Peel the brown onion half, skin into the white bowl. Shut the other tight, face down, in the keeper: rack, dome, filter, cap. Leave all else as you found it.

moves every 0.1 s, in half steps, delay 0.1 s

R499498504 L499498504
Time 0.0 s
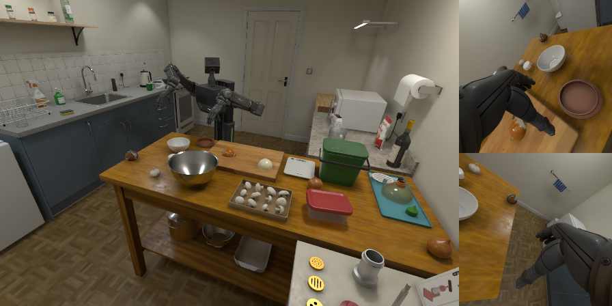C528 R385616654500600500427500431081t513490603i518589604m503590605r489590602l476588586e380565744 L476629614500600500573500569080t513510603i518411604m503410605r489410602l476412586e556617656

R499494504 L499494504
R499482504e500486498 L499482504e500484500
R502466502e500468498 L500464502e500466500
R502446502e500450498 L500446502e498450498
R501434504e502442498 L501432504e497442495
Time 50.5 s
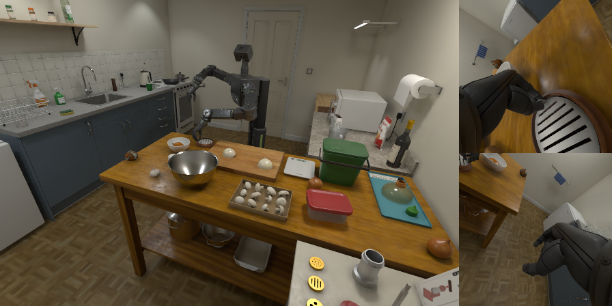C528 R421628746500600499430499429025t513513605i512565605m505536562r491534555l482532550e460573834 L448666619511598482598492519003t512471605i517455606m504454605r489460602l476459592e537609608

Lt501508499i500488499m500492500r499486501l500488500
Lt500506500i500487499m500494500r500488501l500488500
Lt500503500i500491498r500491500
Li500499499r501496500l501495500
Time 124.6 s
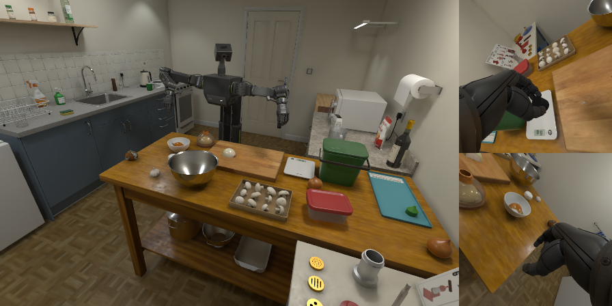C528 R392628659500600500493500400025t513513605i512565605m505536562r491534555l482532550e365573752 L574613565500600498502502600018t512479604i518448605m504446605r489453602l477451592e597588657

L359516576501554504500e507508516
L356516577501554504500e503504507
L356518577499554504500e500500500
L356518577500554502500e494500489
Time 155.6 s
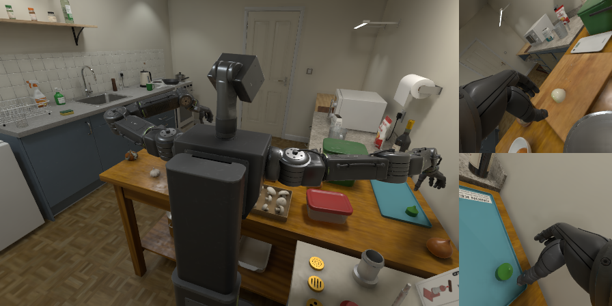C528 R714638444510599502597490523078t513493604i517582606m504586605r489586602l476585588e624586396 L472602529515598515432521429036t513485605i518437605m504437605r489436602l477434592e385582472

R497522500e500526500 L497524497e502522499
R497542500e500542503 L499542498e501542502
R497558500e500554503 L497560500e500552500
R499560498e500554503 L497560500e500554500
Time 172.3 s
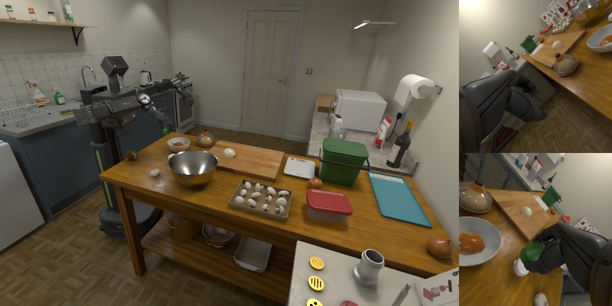C528 R409625562511599498598489486038t513519604i518572607m504568606r489568602l477569592e324592515 L423622687517598488418521554036t513485605i518437605m504437605r489436602l477434592e351603761

B509514494
B506509496
hold
hold
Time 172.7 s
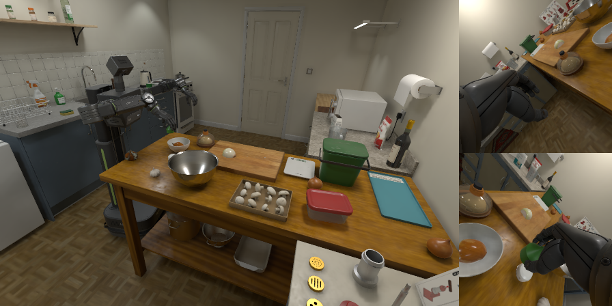C528 R412626566511599498598489484038t513519604i518572607m504568606r489568602l477569592e327592520 L429622690517598488419521555036t513485605i518437605m504437605r489436602l477434592e358603766

hold
hold
hold
R500500500
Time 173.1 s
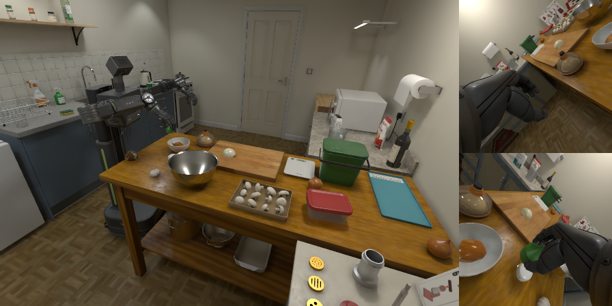C528 R412625565511599498598489484038t513519604i518572607m504568606r489568602l477569592e327592520 L428622689517598488419521555036t513485605i518437605m504437605r489436602l477434592e358603766

hold
hold
hold
R506500510
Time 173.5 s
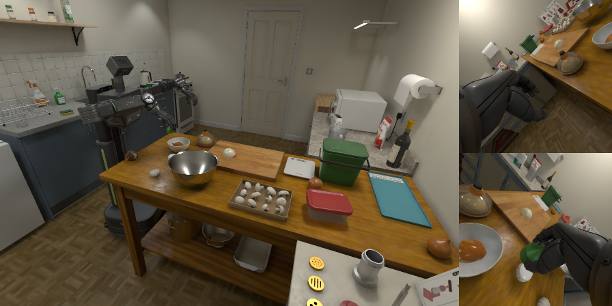C528 R412626565511599498598489484038t513519604i518572607m504568606r489568602l477569592e327592520 L428622689517598488419521555036t513485605i518437605m504437605r489436602l477434592e358603766

R517500522
R533502541
R549502558
R565504578
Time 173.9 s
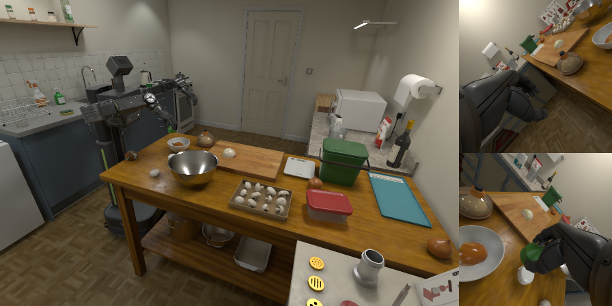C528 R415626568511599498598489484038t513519604i518572607m504568606r489568602l477569592e331591522 L428622689517598488419521555036t513485605i518437605m504437605r489436602l477434592e358603766

R578506594500500500500e608464565
R587510605
R590512610
R591516612502500499500
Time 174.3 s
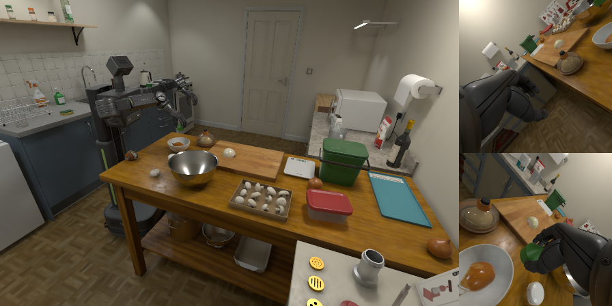C528 R427627582510599498598490484038t513519604i518572607m504568606r489568602l477569592e347585531 L428622689517598488419521555036t513485605i518437605m504437605r489436602l477434592e358603766

R591518612
R592520611502500499500e597504611
R591524609502500499500e588508616
R586526603502500499500
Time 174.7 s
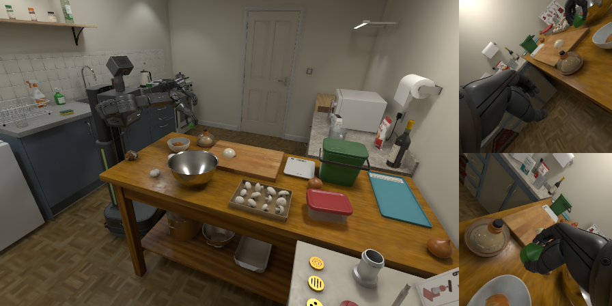C528 R442630601509600498598491484038t513519604i518572607m504568606r489568602l477569592e365585548 L428622690517598488419521555036t513485605i518437605m504437605r489436602l477434592e358603766

R578532594
R563532575
R549530558
R530524536
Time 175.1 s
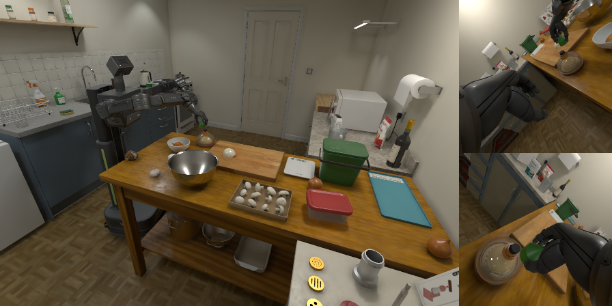C528 R456635617508600499598492484038t513519604i518572607m504568606r489568602l477569592e377588566 L428622690517598488419521555036t513485605i518437605m504437605r489436602l477434592e358603766

R515520519
hold
hold
hold
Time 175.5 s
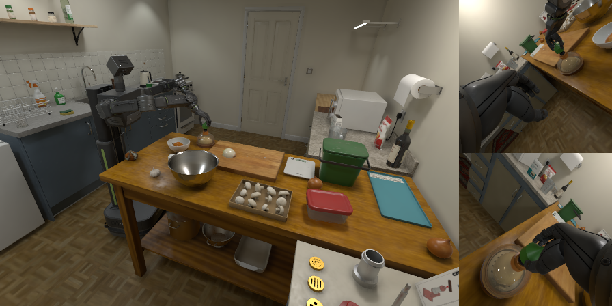C528 R461639622509600499598491484038t513519604i518572607m504568606r489568602l477569592e380591572 L428622690517598488419521555036t513485605i518437605m504437605r489436602l477434592e358603766

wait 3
R498498497
R497498495
hold
hold
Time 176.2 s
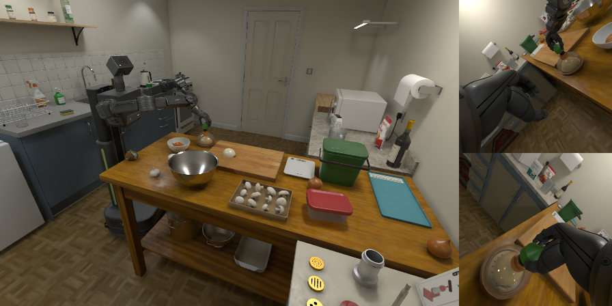C528 R461639622509600499598491484039t513519604i518572607m504568606r489568602l477569592e380591572 L428622690517598488419521555036t513485605i518437605m504437605r489436602l477434592e358603766

hold
Rt498513497m500486497
hold
hold
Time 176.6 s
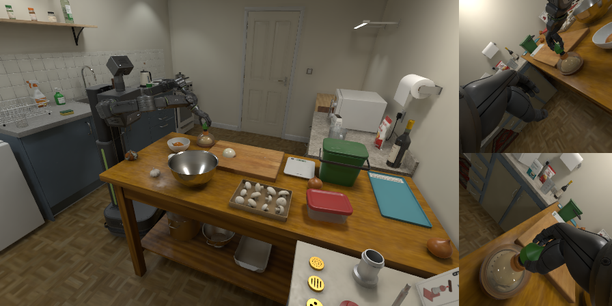C528 R461639622509600499598491484039t513519604i518572607m503568606r489568602l477569592e380591572 L428622690517598488419521555036t513485605i518437605m504437605r489436602l477434592e358603766

hold
R495502498
R495506498
R495514498
R496522497
